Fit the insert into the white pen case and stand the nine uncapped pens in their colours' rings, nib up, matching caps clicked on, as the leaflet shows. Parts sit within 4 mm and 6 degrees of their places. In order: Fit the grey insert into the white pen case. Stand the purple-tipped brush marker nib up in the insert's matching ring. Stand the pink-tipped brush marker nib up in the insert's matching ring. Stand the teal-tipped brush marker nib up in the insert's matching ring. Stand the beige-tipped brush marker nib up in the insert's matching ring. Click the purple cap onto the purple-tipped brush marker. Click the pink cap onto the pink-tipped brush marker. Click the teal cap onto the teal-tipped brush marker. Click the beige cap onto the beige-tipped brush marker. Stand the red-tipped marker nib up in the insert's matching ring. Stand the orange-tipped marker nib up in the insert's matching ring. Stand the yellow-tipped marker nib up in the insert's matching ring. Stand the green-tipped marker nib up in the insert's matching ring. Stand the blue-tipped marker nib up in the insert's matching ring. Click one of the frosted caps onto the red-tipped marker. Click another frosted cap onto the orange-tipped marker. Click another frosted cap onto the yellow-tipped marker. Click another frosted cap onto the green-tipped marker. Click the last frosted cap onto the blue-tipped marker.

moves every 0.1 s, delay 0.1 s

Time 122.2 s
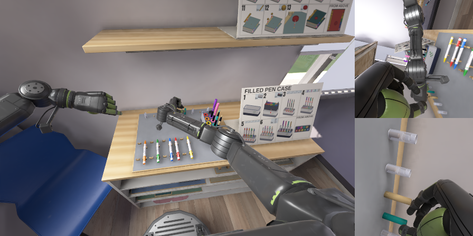C545 R510626399576551541453500588010t521527625i521561625m505543614r491534564l480535559e545589311 L437586346535578552406526524000t521463625i521434626m505463569r491466564l480464559e376558259

R508504503
hold
hold
hold
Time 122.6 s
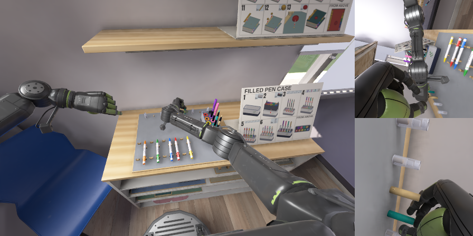C545 R513629401575551541453500588010t521527625i521561625m505543614r491534564l480535559e546590311 L437586346535578552406526524000t521463625i521434626m505463569r491466564l480464559e375558259

Rm500501501
R502500499
hold
hold
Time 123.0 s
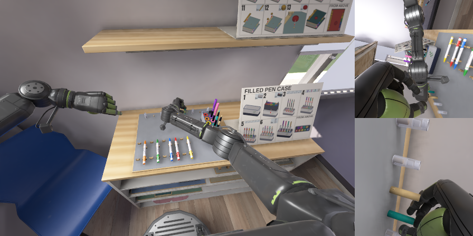C545 R514629401575551541453500588010t521527625i521561625m505543614r491534564l480535559e546590311 L437586346535578552406526524000t521463625i521434626m505463569r491466564l480464559e376558259

Rt500506500i501496500m500501502
Ri501492497
Ri500492497
Ri499492497
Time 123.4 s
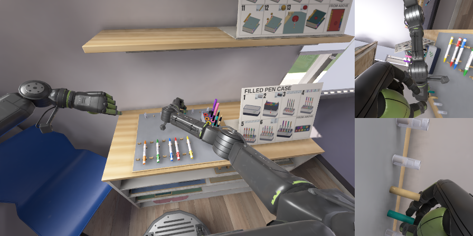C545 R514629401575551541453500588003t521531625i522556624m505543614r491534564l480535559e546590311 L437586346535578552406526524000t521463625i521434626m505463569r491466564l480464559e376558259

Rt499504499i499492496m500501500
R501500498t499506499i499492497
Rt499508498m500502500
Rt501510498m500503501
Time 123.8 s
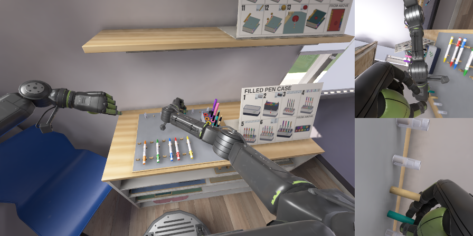C545 R514629401575551541452500588002t520531625i521553623m505542613r491534564l480535559e546590311 L437586346535578552406526524000t521463625i521434626m505463569r491466564l480464559e376558259

Rt502510498i500493497m500503502
Rt502510498
hold
hold
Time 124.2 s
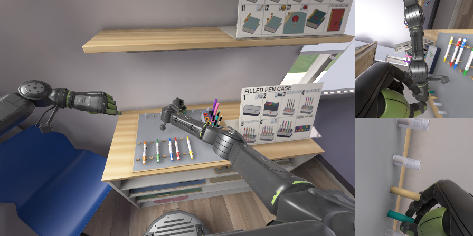C545 R514629401575551541453500588002t520533625i521554624m505544614r491534564l480535559e546590311 L437586346535578552406526524000t521463625i521434626m505463569r491466564l480464559e376558259

R502487499
R503474498500499500500
R508467492500494501500t499501499m500497499
R515469484500488501500t499500499m500495498
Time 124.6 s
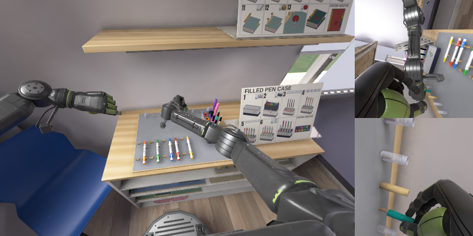C545 R514622400575552542451500587002t521532625i522554623m505545615r491534564l480535559e548589312 L437586346535578552406526524000t521463625i521434626m505463569r491466564l480464559e376558259

R521472478500484500500t498501498m500495498
R523475476500483500500t500505498m500497498e559497492
R523476476500482500500t502509498m500500499e557492490
R522477476500482500500t503512498m500503501e555490487
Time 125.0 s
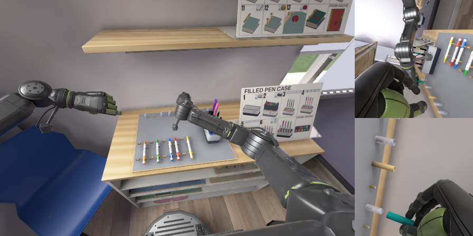C545 R522611392563552558432500573002t520528625i521551622m505539612r491534564l480535559e571590311 L437586346535578552406526524000t521463625i521434626m505463569r491466564l480464559e375558259

R523477475500482500500t501506500e553487484
R523477475500482500500t500509500
R523477476500481500500t499510499m500501501
R524477477500481500500t499512498
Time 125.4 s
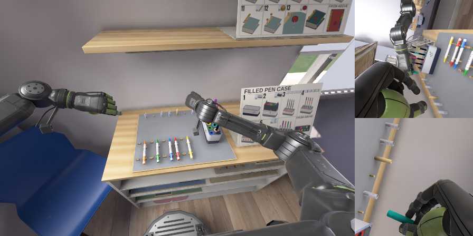C545 R530602382545552573415500553002t521530626i521552623m505542613r491534564l480535559e594584304 L436587346535578552406526524000t521463625i521434626m505463569r491466564l480464559e375558259

R524476477500482500500t500512497
R523476477500482500500t502511496
R523476477500481501500
R523476477500481501500
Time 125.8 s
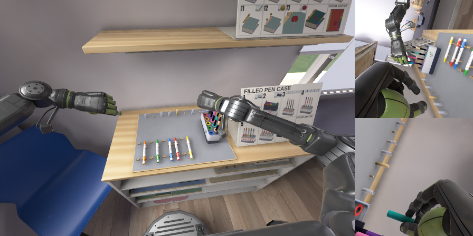C545 R539593373524551582404501528001t520532626i521554623m505543614r491534564l480535559e614573293 L436587346535578552406526524000t521463625i521434626m505463569r491466564l480464559e375558259

R523476477500481500500t500502499
R523477478500482500500
R521483481500484501500
R518489485500487501500t501505498
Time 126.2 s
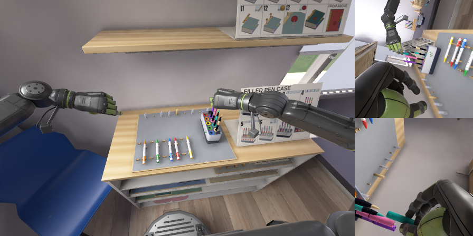C545 R547584364501552586400501501003t520530625i521552623m505543614r491534564l480535559e627559278 L436587346535578552406526524000t521463625i521434626m505463569r491466564l480464559e375558260

R511494491501492501500t502508498
Rt502511498
hold
Rt499504499
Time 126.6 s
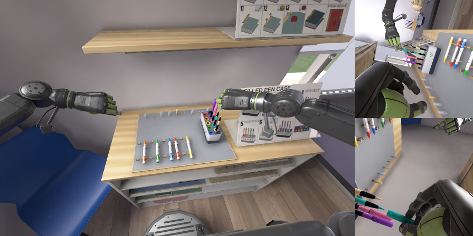C545 R550582361492551586400500491002t521530625i521552623m505543614r491534564l480535559e631554271 L436587346535578552406526524000t521463625i521434626m505463569r491466564l480464559e375558260

Rt499506498
Rt498507498
R500498499t499510498
R499498499t501511498
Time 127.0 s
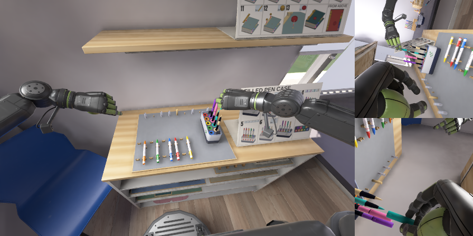C545 R550582361492551585400500491003t520530625i521552623m505543614r491534564l480535559e631554271 L436587346535578552406526524000t521463625i521434626m505463569r491466564l480464559e375558260

Rt502510498
hold
Rt501503499
Rt500504499
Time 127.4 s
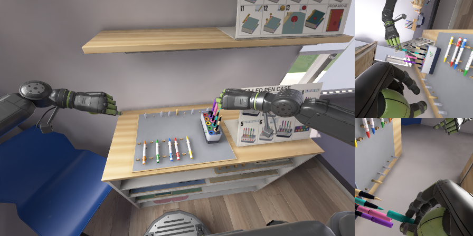C545 R550582361492551585400500491002t520531625i521553623m505543614r491534564l480535559e631554271 L436587346535578552406526524000t521463625i521434626m505463569r491466564l480464559e375558260

R500500499500500499500t500505498
R498502499t500508498
R497504499500500498500t502510498
R497504499500500498500t502512497
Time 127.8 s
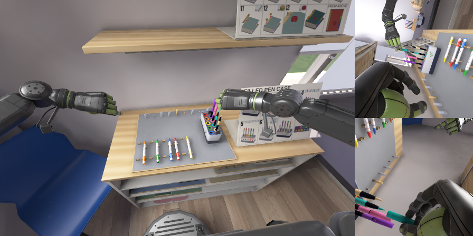C545 R550583361493551585400501491003t520530625i521552623m505543614r491534564l480535559e630554271 L436587346535578552406526524000t521463625i521434626m505463569r491466564l480464559e375558260

R498504499
R499504499500500499500t499505499
R499505499t499505499
R500505499t498506499
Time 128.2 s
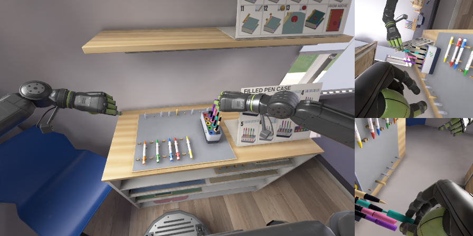C545 R549585361494552585400503491002t520531625i521553623m505543614r491534564l480535559e630555272 L436587346535578552406526524000t521463625i521434626m505463569r491466564l480464559e375558260

R500503499t500508498
Rt502509498
R500499499t502510498
hold
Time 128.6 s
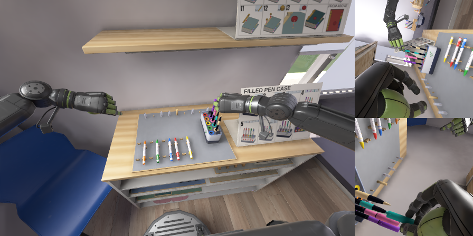C545 R549586361494552585400503491002t520531625i521553623m505543614r491534564l480535559e630555273 L436587346535578552406526524000t521463625i521434626m505463569r491466564l480464559e375558260

Rt500504498
R500504499t500505498
R500511499t500506498
R500517499t501509498
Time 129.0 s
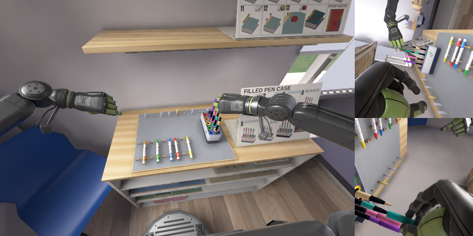C545 R549588361494551586400503491003t520530625i521552623m505542614r491534564l480535559e630555273 L436587346535578552406526524000t521463625i521434626m505463569r491466564l480464559e375558260

R501521498t502511498
R500517500
R500512500
R500512499t500503499
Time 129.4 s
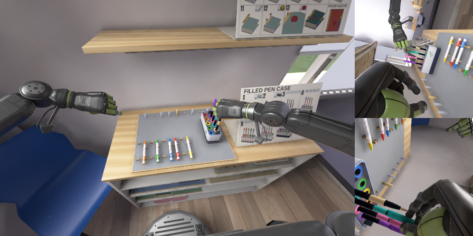C545 R549594362494551586400503491002t520531625i521552623m505542613r491534564l480535559e630557273 L436587346535578552406526524000t521463625i521434626m505463569r491466564l480464559e375558260

R501516499t500505499
R501519500t501507498
R502520500t502511497m500502502
R503521501t503514497
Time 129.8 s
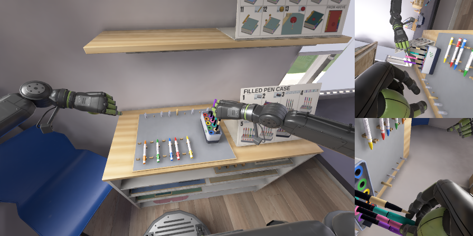C545 R549594363493549587400503491001t519528626i521550622m505539609r491534564l480535559e630558275 L436587347535578552406526524000t521463625i521434626m505463569r491466564l480464559e375558261

Rm500503504
R503517500
R503511499
R503506500
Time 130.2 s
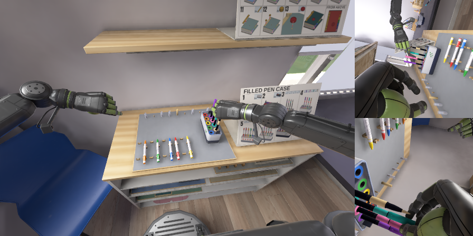C545 R549594363493549587401503491001t520529626i521550622m505539609r491534564l480535559e630558275 L436587347535578552406526524000t521463625i521434626m505463569r491466564l480464559e375558261

R502503501
R501501500t501506498
Rt501508498
Rt502509497m500501502
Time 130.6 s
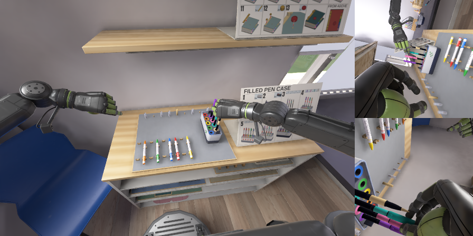C545 R549594362494551586400503491002t520529626i521551622m505540610r491534564l480535559e629558274 L436587346535578552406526524000t521463625i521434626m505463569r491466564l480464559e375558260

Rt502512497
Rt503514497
Rt503515496
hold
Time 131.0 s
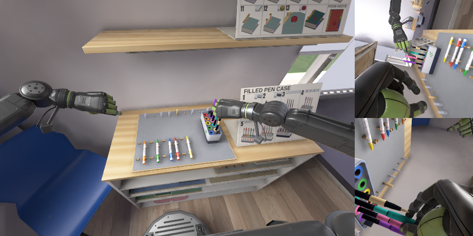C545 R549594362494551586400503491000t520531625i521552623m505540611r491534564l480535559e629558274 L436587346535578552406526524000t521463625i521434626m505463569r491466564l480464559e375558260

hold
Rt502491500i500504500m500499500
Rt504491500i499504500m500499500
Rt506490499i499504500m500501500
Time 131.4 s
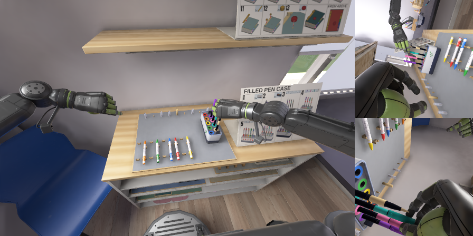C545 R549594362494551586400503491004t522528625i521554623m505539611r491534564l480535559e629558274 L436587346535578552406526524000t521463625i521434626m505463569r491466564l480464559e375558260

Rt501494500i500505500m500502501
Rt498500500i501505501
Rt497503501
hold
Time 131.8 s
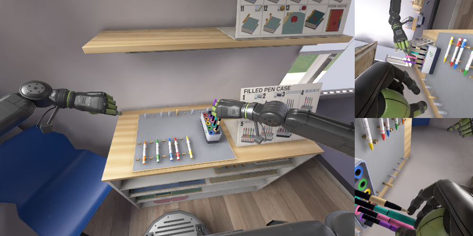C545 R549594362494551586400503491013t523522625i521561623m506539610r491534564l480535559e629558274 L436587346535578552406526524000t521463625i521434626m505463569r491466564l480464559e375558260

Rt499502500
hold
hold
R501491492
R498482486
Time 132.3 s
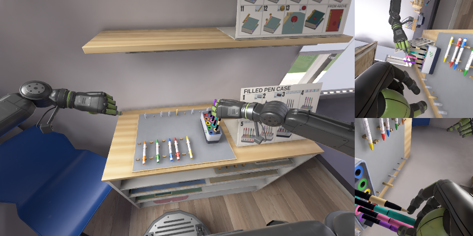C545 R549594362494551586400503491011t522525625i522562624m506540610r491534564l480535559e629558274 L436587346535578552406526524000t521463625i521434626m505463569r491466564l480464559e375558260

R482480488500502500500
R465489496500504500500t499501500i500499501
R456502509500506501500i500498500
R455514519500507501500t499502499i499498500e469531546
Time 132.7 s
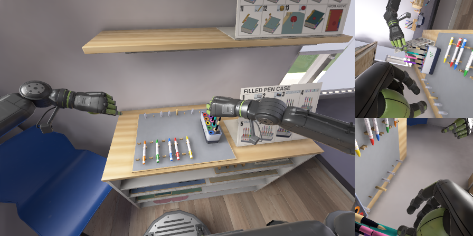C545 R539588359497552586400503495011t522525625i522561624m505541611r491534564l480535559e628559277 L436587346535578552406526524000t521463625i521434626m505463569r491466564l480464559e375558260

R457522525500508501500i499500501e463534544
R459525526501508501500t499501500i500500501
R462528526501508501500i500501501 L501498498500500500500
R465530526500509501500
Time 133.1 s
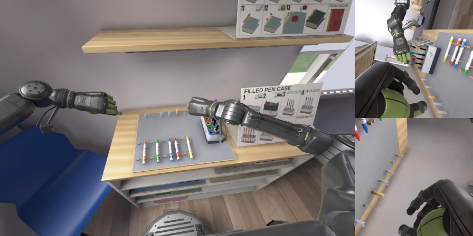C545 R522598369506552585400502507009t521527625i521560625m505541611r491534564l480535559e613573294 L436587346535578552406526524000t521463625i521434626m505463569r491466564l480464559e375558259

R467532527500509500500
R468534528501509500500 L500499499
R470535529501508501500
R472534528500508501500
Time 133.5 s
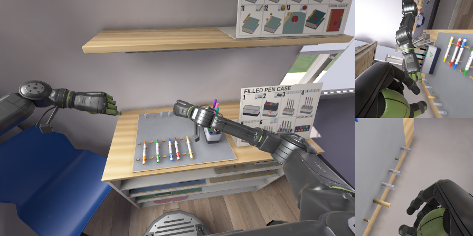C545 R508612381517552584402501520009t521527625i521561625m505541611r491534564l480535559e593587303 L436587346535578552406526524000t521463625i521434626m505463569r491466564l480464559e375558259

R477529523500507500500 L501499499
R483521517500505500500
R492512509
hold
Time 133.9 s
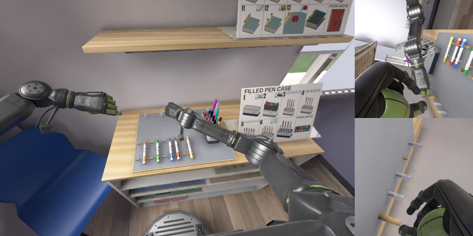C545 R499623390525552582404500529009t521527625i521561625m505541611r491534564l480535559e575595306 L436587346535578552406526524000t521463625i521434626m505463569r491466564l480464559e376558259

R502500499501500500500
hold
hold
hold
R501499500
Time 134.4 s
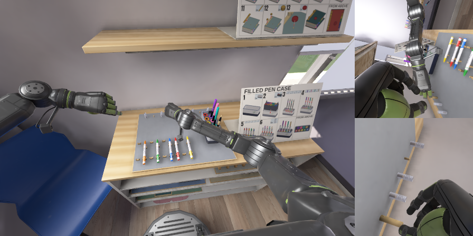C545 R498624391525551582404500529009t521527625i521561625m505541611r491534564l480535559e574596306 L436587346535578552406526524000t521463625i521434626m505463569r491466564l480464559e375558259

R503502505
R506508514
R507512518
R506511517
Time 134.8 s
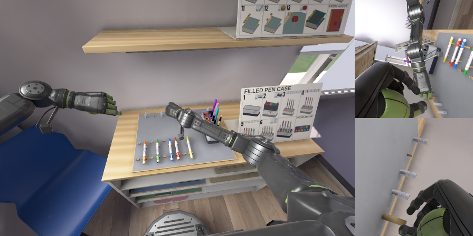C545 R500626395525552582404500529009t521527625i521561625m505541611r491534564l480535559e573595306 L436587346535578552406526524000t521463625i521434626m505463569r491466564l480464559e375558259

R504507511
hold
hold
hold
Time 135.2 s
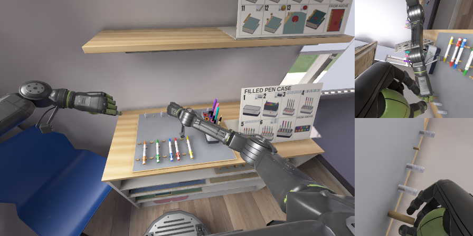C545 R501629399525551582404500529009t521527625i521561625m505541611r491534564l480535559e571595307 L436587346535578552406526524000t521463625i521434626m505463569r491466564l480464559e375558259

hold
hold
hold
R502499500
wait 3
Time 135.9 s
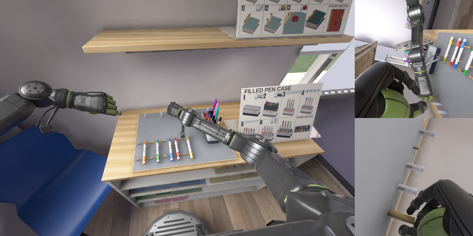C545 R501629399525551582404500529009t521527625i521561625m505541611r491534564l480535559e571595307 L436587346535578552406526524000t521463625i521434626m505463569r491466564l480464559e375558259

Rt500506500i500492497m499502503
hold
Ri500492497
Rt500503500i500492497
Rt500505499i500492497
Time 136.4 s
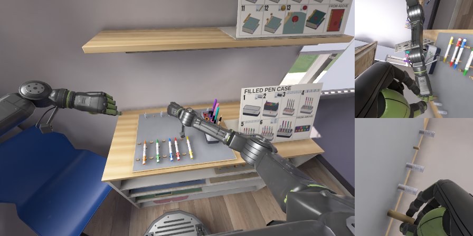C545 R501629399525551582404500529002t520531625i521554623m505542614r491534564l480535559e571595307 L436587346535578552406526524000t521463625i521434626m505463569r491466564l480464559e375558259

Rt500507498i500492496m500502500
Rt499509497i499492496
Rt500509497m500502501
Rt502510498
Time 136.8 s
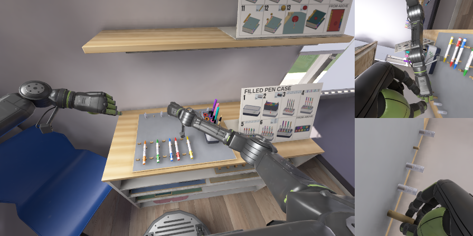C545 R501629399525551582404500529002t520531625i522552622m505544613r491534564l480535559e571595307 L436587346535578552406526524000t521463625i521434626m505463569r491466564l480464559e375558259

Rt502510498m500500502
hold
R501500499
Rt501493500i500504500m500500499
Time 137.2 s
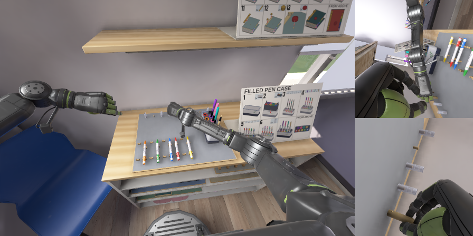C545 R501629399525551582404500529001t521532625i521552622m505543615r491534564l480535559e571595307 L436587346535578552406526524000t521463625i521434626m505463569r491466564l480464559e375558259

Rt502492499
Rt504492499i499504500m500500499
Rt501495500i500505501
Rt499500501m500500501
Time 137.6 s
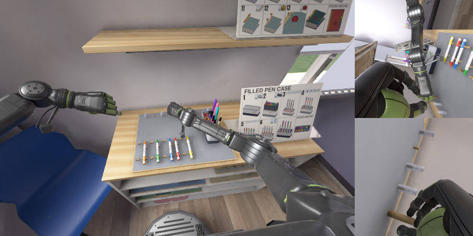C545 R501629399525551582404500529011t524524624i521557622m505543613r491534564l480535559e571595307 L436587346535578552406526524000t521463625i521434626m505463569r491466564l480464559e375558259

Rt498502501
Rt499503500m500501502
Rm500501502
Rm500501502
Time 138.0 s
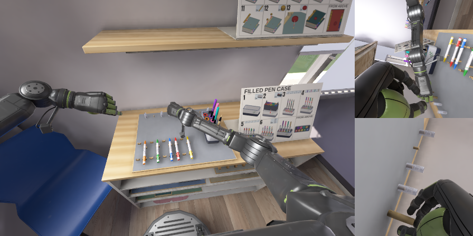C545 R501629399525551582404500529011t522525625i521560623m505543614r491534564l480535559e571595307 L436587346535578552406526524000t521463625i521434626m505463569r491466564l480464559e375558259

hold
Rm500501500
Rm500500499
Rm500500498
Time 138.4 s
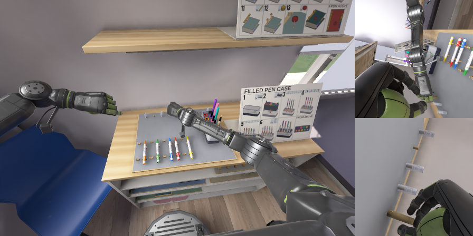C545 R501629399525551582404500529011t522526625i521560623m505543615r491534564l480535559e571595307 L436587346535578552406526524000t521463625i521434626m505463569r491466564l480464559e375558259

hold
R500499497m500500499
R500499495m500499500
Rm500499501
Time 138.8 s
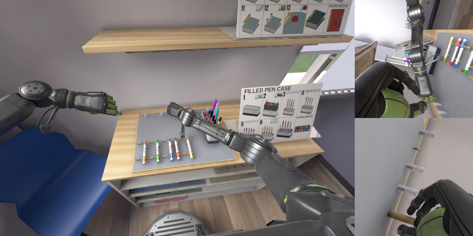C545 R501629398525552582404500529011t522526625i521560623m505543613r491534564l480535559e571595307 L436587346535578552406526524000t521463625i521434626m505463569r491466564l480464559e375558259

R501499498m500498501
Rm500499501
R501500499m500500501
Rm500501501
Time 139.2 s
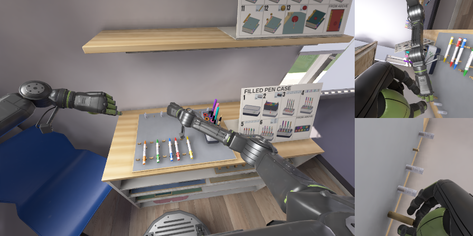C545 R501629398525551582404500529010t522526625i521560623m505541614r491534564l480535559e571595307 L436587346535578552406526524000t521463625i521434626m505463569r491466564l480464559e375558259

Rt498507500i500496500m500502501
Ri500492497m500503501
Ri500492497m500504501
Rt499505500i500492497
